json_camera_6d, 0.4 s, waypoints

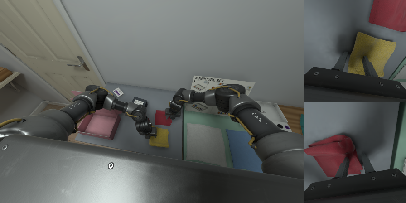R 146 137 835, -6 55 83, 99 11 1, 38. L -5 252 749, 22 57 79, 97 -4 -25, 46. Base. Head 8 56. Camera 783, 0 -56 -83
{"right": {"position": [0.146, 0.137, 0.835], "rotation": [0.086, -0.826, 0.556, 0.994, 0.107, 0.005], "gripper": 0.038}, "left": {"position": [-0.005, 0.252, 0.749], "rotation": [0.108, -0.824, 0.557, 0.969, -0.039, -0.245], "gripper": 0.046}, "base": [0.000, 0.000, 0.000], "head": [0.141, 0.979]}

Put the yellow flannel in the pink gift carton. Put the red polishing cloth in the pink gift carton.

{"right": {"position": [0.146, 0.137, 0.835], "rotation": [0.086, -0.827, 0.556, 0.994, 0.108, 0.007], "gripper": 0.038}, "left": {"position": [-0.005, 0.250, 0.747], "rotation": [0.108, -0.824, 0.556, 0.969, -0.038, -0.245], "gripper": 0.046}, "base": [0.000, 0.000, 0.000], "head": [0.139, 0.979]}
